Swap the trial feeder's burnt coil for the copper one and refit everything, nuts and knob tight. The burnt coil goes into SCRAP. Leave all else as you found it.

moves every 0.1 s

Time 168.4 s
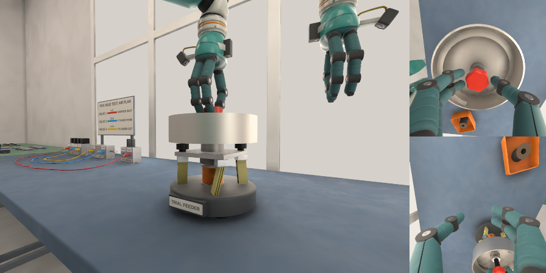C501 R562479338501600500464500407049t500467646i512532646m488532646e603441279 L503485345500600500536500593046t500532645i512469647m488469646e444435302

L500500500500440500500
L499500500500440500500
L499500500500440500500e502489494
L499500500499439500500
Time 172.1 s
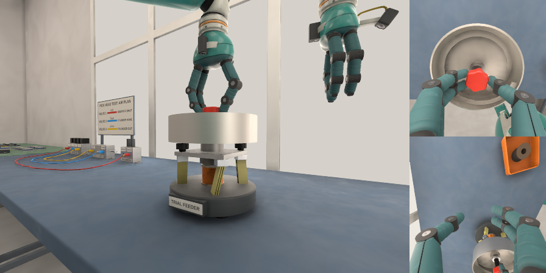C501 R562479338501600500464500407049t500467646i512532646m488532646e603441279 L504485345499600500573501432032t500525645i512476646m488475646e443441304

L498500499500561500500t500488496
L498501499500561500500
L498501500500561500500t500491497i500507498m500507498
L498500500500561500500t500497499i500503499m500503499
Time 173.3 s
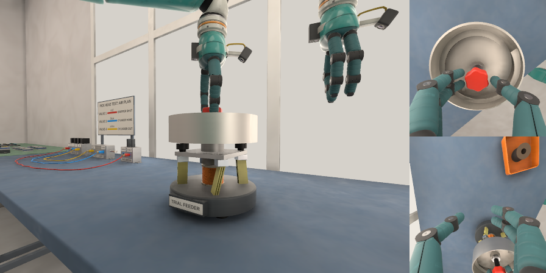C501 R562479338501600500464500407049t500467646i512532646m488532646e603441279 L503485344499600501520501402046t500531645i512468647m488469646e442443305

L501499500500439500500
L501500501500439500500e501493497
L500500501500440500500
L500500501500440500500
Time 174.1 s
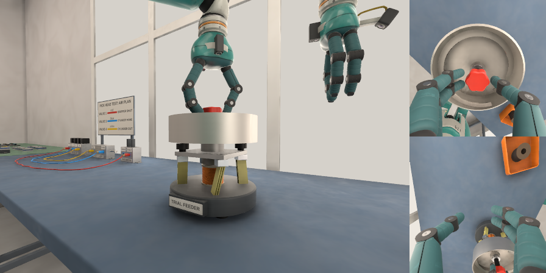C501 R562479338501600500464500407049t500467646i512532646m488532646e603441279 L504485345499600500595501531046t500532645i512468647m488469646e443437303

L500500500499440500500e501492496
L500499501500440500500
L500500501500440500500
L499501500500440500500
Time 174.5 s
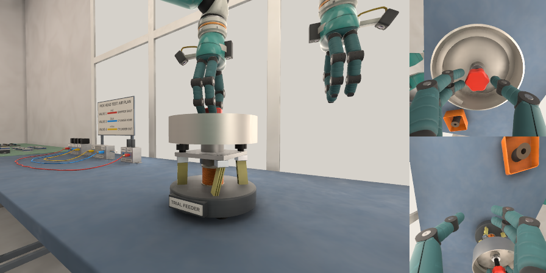C501 R562479338501600500464500407049t500467646i512532646m488532646e603441279 L503485345500600500526500597046t500532645i512468647m488469646e444435302

L499500500500439500500e501490495
L499500499500439500500
L500499499500440500500
L500500500499440500500
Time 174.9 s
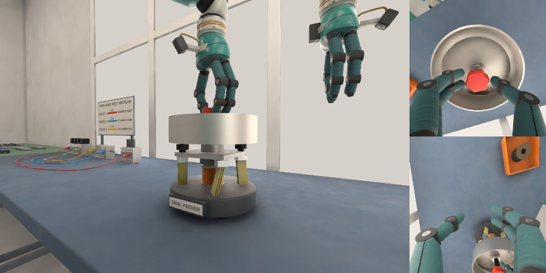C501 R562479338501600500464500407049t500467646i512532646m488532646e603441279 L503485345500600500441500581046t500532645i512468647m488469646e444431299

L500500500500439500500t500496500i500504500m500504500
L499500499500439500500t500493500i500508500m500507500e503488493
L500499499500440499500t500496500i500503500m500503500
L500500499500440500500i500503500m500502500
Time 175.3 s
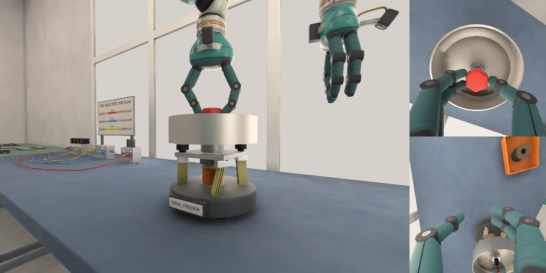C501 R562479338501600500464500407049t500467646i512532646m488532646e603441279 L503485345501600501400501505037t500527645i512474647m488473647e446426297

L500501499500444500500i500505500m500499500
L500500500500464500500i500502500
L500500500t500495499i500503499m500504499
L500500500500498500500t500490498i500506498m500508499
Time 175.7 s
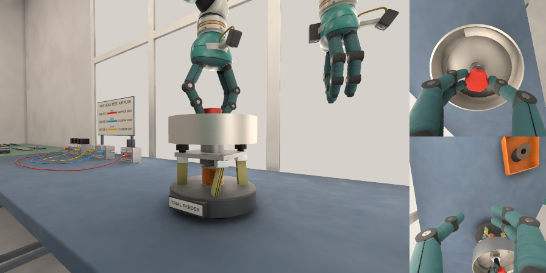C501 R562479338501600500464500407049t500467646i512532646m488532646e603441279 L503486345500600501412500453036t500527645i512475647m488473646e447424295

Lt500493498i500504498m500506499
L499500500500504500500t500492498i500506498m500506499
L499500501500525500500
L500500501500547500500t500492498i500507499m500507499
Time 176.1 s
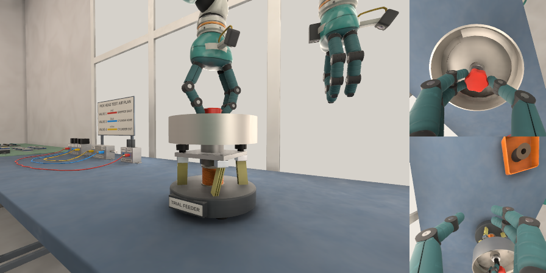C501 R562479338501600500464500407049t500467646i512532646m488532646e603441279 L503486344500600501406500466033t500525645i512475646m488474646e446425296

L500500501500559500500
L500500501500561500500
L500500501500561500500e498508505
L500500501500561500500
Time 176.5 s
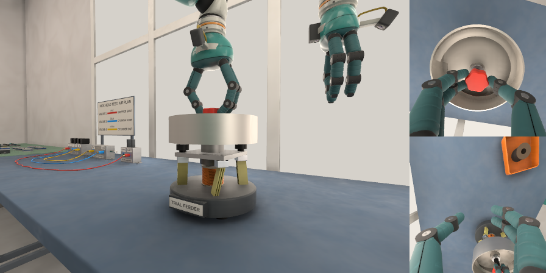C501 R562479338501600500464500407049t500467646i512532646m488532646e603441279 L503486345501600500414500550033t500525645i512476647m488475647e445429298

L501500501500561500500
L501500501500561500500
L501500500500561500500
L501500500501561500500
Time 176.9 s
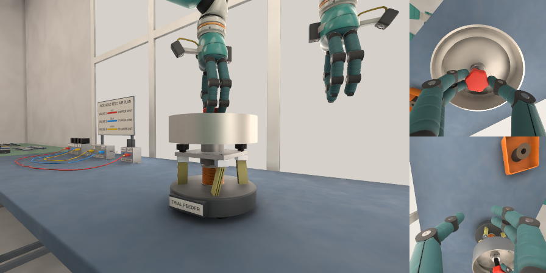C501 R562479338501600500464500407049t500467646i512532646m488532646e603441279 L503485345500600499485501599033t500525645i512476647m488475647e444433301

L501500500501561500500
L501500499500561500500
L501500499500561500500e501504502
L501500499500561500500
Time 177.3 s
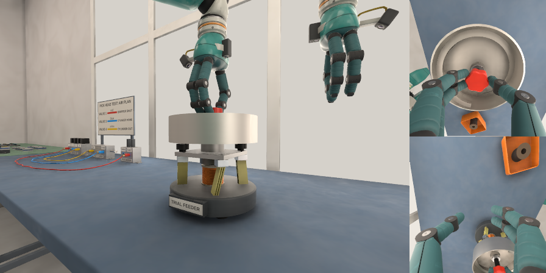C501 R562479338501600500464500407049t500467646i512532646m488532646e603441279 L504485345500600499568501573033t500525645i512476647m488475647e444436302

L501500499500560500500m500506498
L500500499500561500500t500490497m500507498
L500500498500561500500t500489497i500508498m500508498
L500500498500561499500t500488496i500509497m500509497
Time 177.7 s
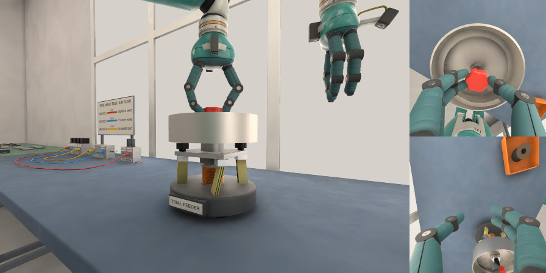C501 R562479338501600500464500407049t500467646i512532646m488532646e603441279 L504485345499600500600501492033t500525645i512476647m488475647e443439304

L499500498500561499500t500487496
L499500498501561500500
L499500499501561500500
L498500499500561500500e498503501
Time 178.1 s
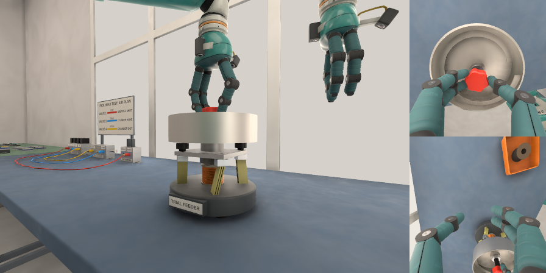C501 R562479338501600500464500407049t500467646i512532646m488532646e603441279 L504485345500600501556501417032t500525645i512476646m488475646e442442305

L498500499500561500500
L498500499500561500500t500491497i500507498m500507498
L498500500500561500500t500497499i500503499m500503499
L498500500500556500500t500501500i500499500m500499500
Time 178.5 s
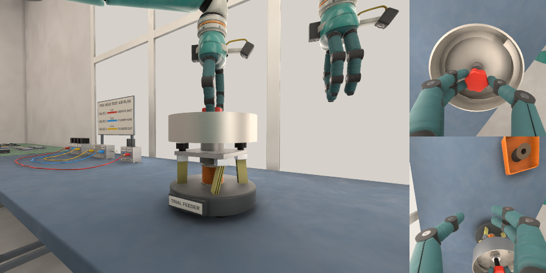C501 R562479338501600500464500407049t500467646i512532646m488532646e603441279 L504485344500600500481500402033t500525645i512476646m488475646e442444306

L498500500501534500500t500502500i500498500m500498500
L499500500500506500500t500504500i500497500m500497500
L500500500500475500500t500505500i500497500m500496500
L501500500500452500500t500505500i500496500m500496500
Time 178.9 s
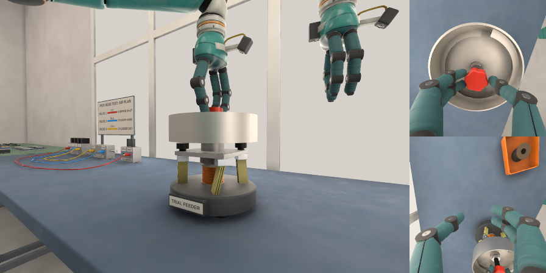C501 R562479338501600500464500407049t500467646i512532646m488532646e603441279 L503485344500600500457500410040t500529645i512472647m488471646e442445306

L501500500500442500500m500498500e500492497
L501500500499440500500
L501499500499439500500
L501500500500439500500
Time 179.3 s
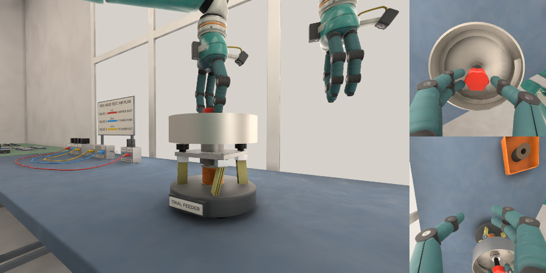C501 R562479338501600500464500407049t500467646i512532646m488532646e603441279 L504486344500600500542500409045t500532645i512469647m488469646e442443305

L501500501500440500500
L500500501500440500500e502491497
L500500501500440500500
L500499500500440500500
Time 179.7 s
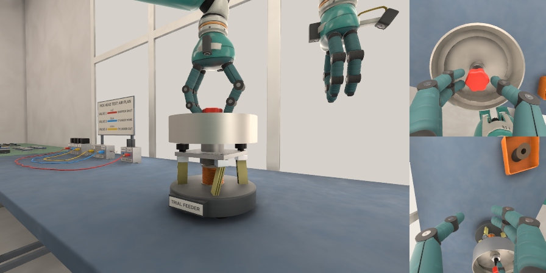C501 R562479338501600500464500407049t500467646i512532646m488532646e603441279 L504485345500600500597500475046t500532645i512469647m488469646e443439304

L500501500499439500500
L500500501499439500500
L500500501500439500500
L500500501500440500500e501491496
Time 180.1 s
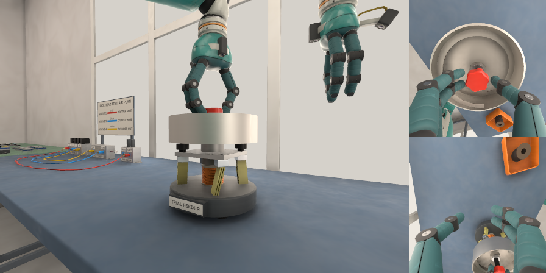C501 R562479338501600500464500407049t500467646i512532646m488532646e603441279 L504486345500600500580500561046t500532645i512469647m488469646e443437303

L499500500500440500500
L499499500500440500500
L499500500499440500500
L500499500499440500500
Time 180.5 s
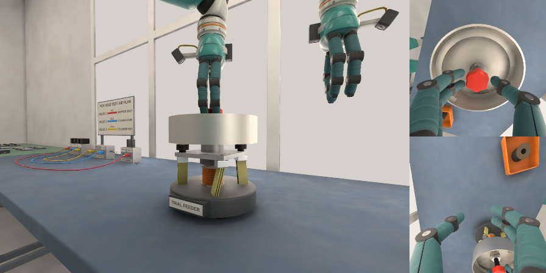C501 R562479338501600500464500407049t500467646i512532646m488532646e603441279 L503486345500600500504500600046t500532645i512469647m488469646e443434301

L500500500500439500500e503490495
L500500500500439500500
L499500499500440500500
L499500499500440500500t500496500i500504500m500504500
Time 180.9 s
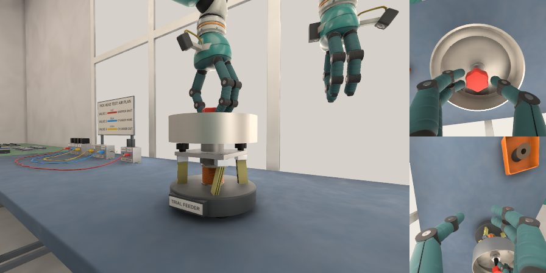C501 R562479338501600500464500407049t500467646i512532646m488532646e603441279 L503485345501600500425500566046t500532645i512469647m488469646e444430299

L499500499499440500500t500492500i500507500m500507500e504489494
L500500499499440500500t500497500i500503500m500503500
L501500499500439500500t500498500i500503500m500502500
L500501500500444500500i500505500m500499500
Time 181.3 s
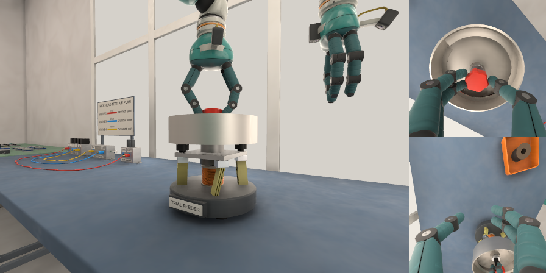C501 R562479338501600500464500407049t500467646i512532646m488532646e603441279 L503486345500600500402500482037t500527645i512474647m488473646e446426297

L500500500500465500500
L500500500500486500500t500498500i500502500m500502500
Lt500493498i500504498m500506499
Lt500491498i500506498m500508499
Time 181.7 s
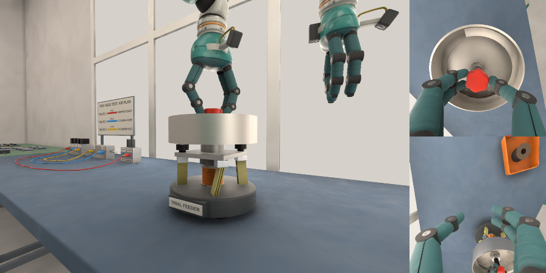C501 R562479338501600500464500407049t500467646i512532646m488532646e603441279 L503486344500600501412500452036t500527645i512476647m488473646e447425296

L499500500500505500500
L499500501500525500500t500492498i500507498m500507498
L499500501500547500500t500492498
L499500501500558500500
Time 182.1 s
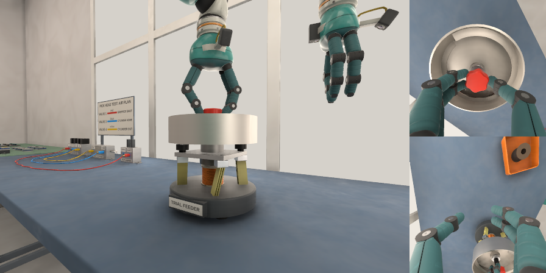C501 R562479338501600500464500407049t500467646i512532646m488532646e603441279 L503486345500600500401500485033t500525645i512476646m488475646e446426297

L500500501500561500500
L500499502500561500500
L500500501500561500500e498508504
L501500501501561500500
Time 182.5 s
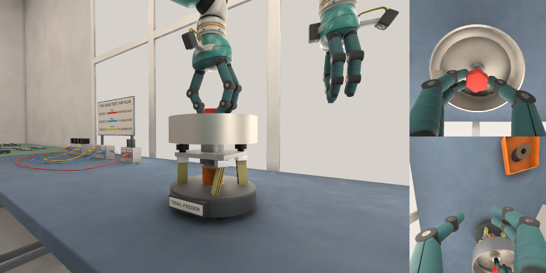C501 R562479338501600500464500407049t500467646i512532646m488532646e603441279 L503486345500600500427501568033t500525645i512476646m488474646e444431299

L501500501501561500500t500491497i500508498m500508498
L501500501500561500500t500492498i500507499m500507499
L501500500500561500500i500507498
L501500500500561500500
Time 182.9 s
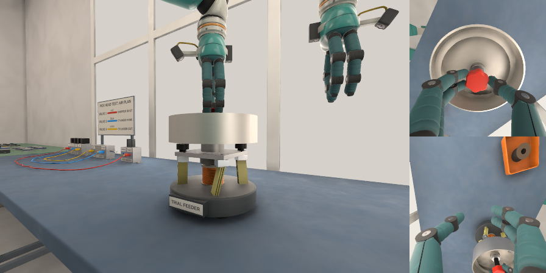C501 R562479338501600500464500407049t500467646i512532646m488532646e603441279 L503486345500600500508500600033t500525645i512476647m488474646e444434301

L501500500500561500500m500507498
L501500499500561500500e500505502
L501500499500561500500
L501500499500561500500
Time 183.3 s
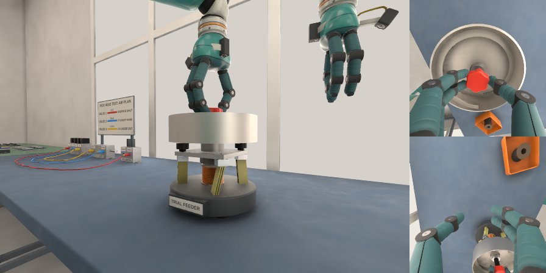C501 R562479338501600500464500407049t500467646i512532646m488532646e603441279 L503486345500600500583501556033t500526645i512476646m488475646e443437303

L501500499500561500500i500506499
L500500498500561500500
L500500498500561500500t500491497
L499500498500561500500t500489497i500508498m500508498
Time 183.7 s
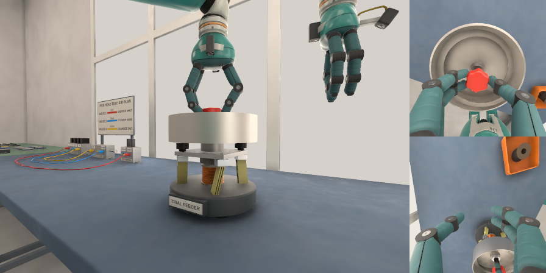C501 R562479338501600500464500407049t500467646i512532646m488532646e603441279 L504486345499600500595501470033t500526645i512476647m488475646e443441304

L499500498500561500500t500488497i500509498m500509498e497504501
L499500499500560500500t500488496i500510497
L498500499500561500500m500510497
L498500499500561500500t500488496
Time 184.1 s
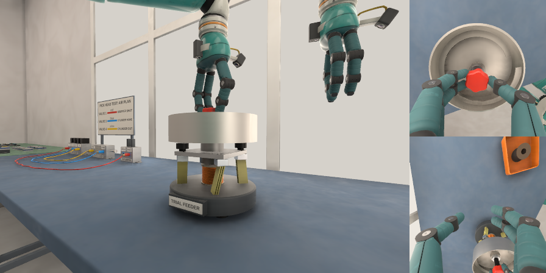C501 R562479338501600500464500407049t500467646i512532646m488532646e603441279 L504486345499600500537501407032t500525645i512476647m488475646e442443305

L498500499500561500500t500493498i500506498m500506498
L498500500500561500500t500497500i500502500m500502500
L498500500500557500500t500501500i500499500m500499500
L498500500500534500500t500502500i500498500m500498500
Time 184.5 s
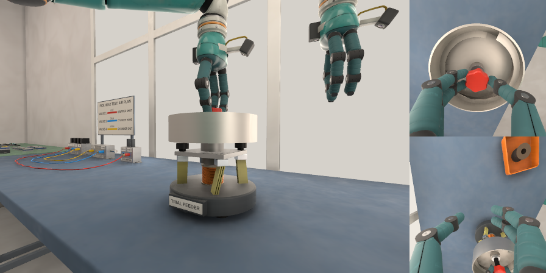C501 R562479338501600500464500407049t500467646i512532646m488532646e603441279 L503486344500600501452500412034t500526645i512475647m488474647e442446306

L498500500500506500500t500503500i500497500m500497500e500497500
L500500500500475500500t500504500i500496500m500496500
L501500500500452500500t500504500i500495500m500496500
L501501500499441500500t500504500m500498500
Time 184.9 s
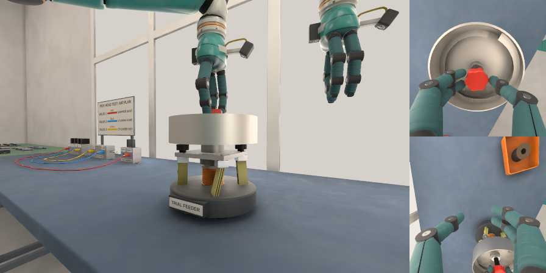C501 R562479338501600500464500407049t500467646i512532646m488532646e603441279 L503486344500600501466501406041t500529645i512472647m488471647e442445306

L501499500500439500500i500498500
L501500500500439500500e501491497
L501500500500440500500
L500500501500440500500
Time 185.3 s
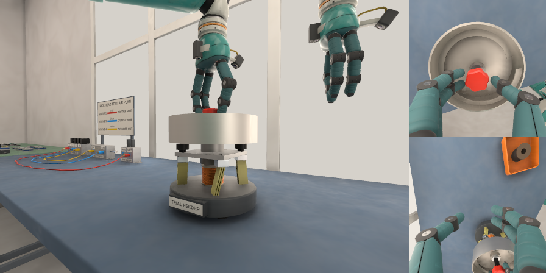C501 R562479338501600500464500407049t500467646i512532646m488532646e603441279 L504486344499600500561501421046t500532645i512469647m488469647e442442305

L501500501500439500500
L500500501499439500500
L501499500499440500500
L500500501500440500500e502491497
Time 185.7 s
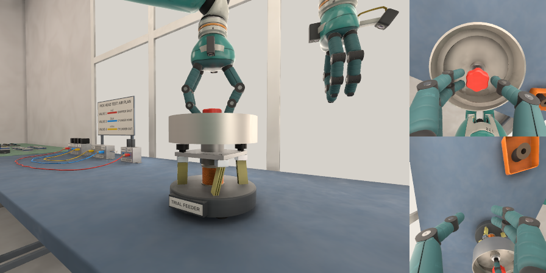C501 R562479338501600500464500407049t500467646i512532646m488532646e603441279 L504486345500600499600500497046t500532645i512469647m488469647e443440304

L500500501500439500500
L499500501500440500500
L499500500500440500500
L500500500500440500500
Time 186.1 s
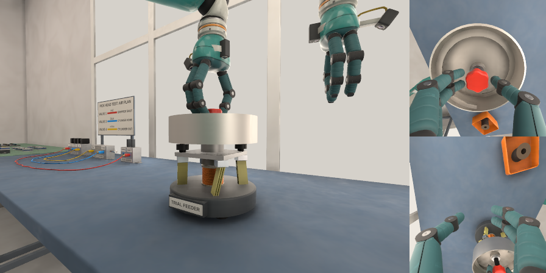C501 R562479338501600500464500407049t500467646i512532646m488532646e603441279 L503486345500600500565500576046t500532645i512469647m488469647e443437303

L500499500499439500500
L499500500499440500500e502491496
L499500500500440500500
L499500500500439500500
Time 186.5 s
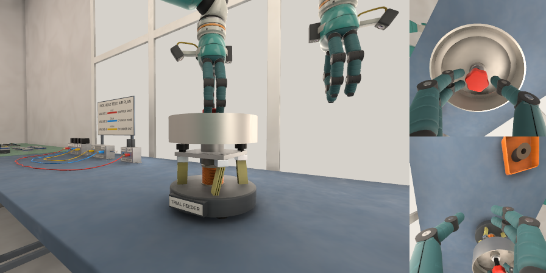C501 R562479338501600500464500407049t500467646i512532646m488532646e603441279 L503486345500600500482500598046t500532645i512469647m488469647e443433301

L500500500500439500500
L499500500499439500500
L500500499499440500500t500496500i500505500m500504500e504489494
L500500499500440500500t500492500i500507500m500507500
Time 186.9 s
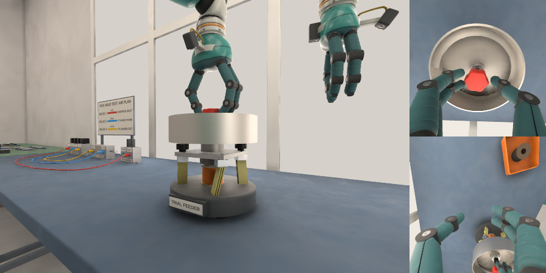C501 R562479338501600500464500407049t500467646i512532646m488532646e603441279 L503486345501600500412501547045t500532645i512469647m488470647e444430299

L500500499500440500500t500496499i500504499m500503499
L500500499500440500500t500498500i500503500m500502500
L500500499500444500500t500501500i500505500
L500500500500464500500i500501500m500499500
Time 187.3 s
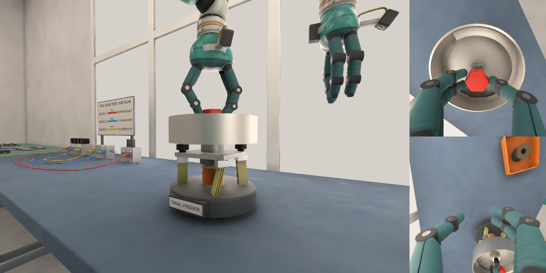C501 R562479338501600500464500407049t500467646i512532646m488532646e603441279 L503486344500600501407501463037t500528645i512474647m488473646e446425296

Lt500496499i500503499m500503499
L499500501500498500500t500491498i500506498m500507499
Lt500493498i500504498m500505499
L500500500500504500500t500493498i500505498m500505499
